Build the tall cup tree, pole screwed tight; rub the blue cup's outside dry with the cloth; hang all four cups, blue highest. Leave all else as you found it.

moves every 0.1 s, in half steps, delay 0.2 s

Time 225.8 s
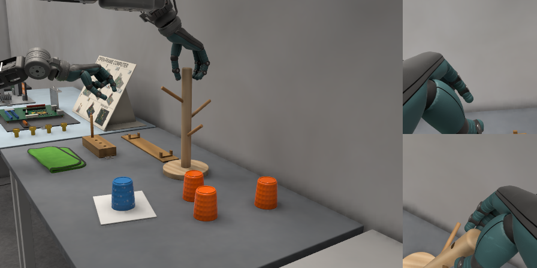C516 R490540551499600501591500542039t515520625i521574625m504574626r488574621e466486448 L424561582564576500449542425016t515475624i515431625m507457574r490460566e292556556

R500498500498538500500 L454528554478468503500e489504470
R500500500500538500500 L454530554478470505500
R500500500500538500500e489496534 L454530554478470505500
R500502500500538500500 L454530554480470503500
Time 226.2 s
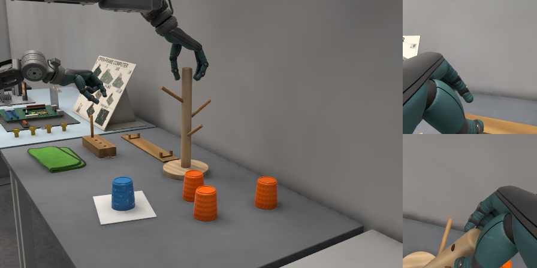C516 R490540550500600500599500516039t515520625i521574625m504574626r488574621e464486455 L415567593562578502466529410016t515475624i515431625m507457574r490460566e289557550

R500500500500538500500 L454530554480468503500
R500500498500538500500 L454530554478468505500
R500500500500538500500 L454528554478470505500
R502500500500536500500 L456526555480472503500e508502496
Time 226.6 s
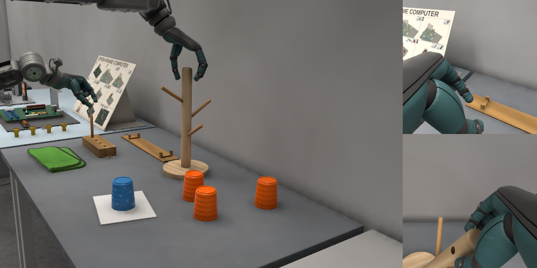C516 R490540550500600501599500489039t515520625i521574625m504574626r488574621e461486462 L405573604560580503487513402016t515475624i515431625m507457574r490460566e290559546

R500502500498534500500 L460524545484474503500e506502498
R500500500498528500500 L471518533488480504500
R500500500500518500500 L485510518492490502500
hold
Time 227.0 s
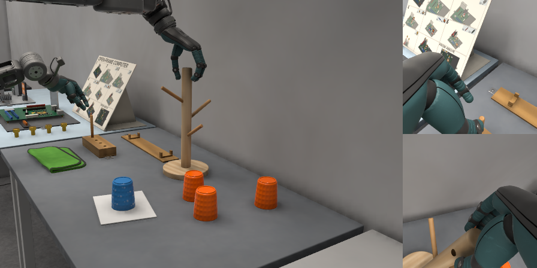C516 R490540550500600500594500465039t515520625i521574625m504574626r488574621e458487468 L397578613557582503504501400016t515475624i515431625m507457574r490460566e291559545

L500500500
hold
L502502500
L510506496
L518514493502498500500
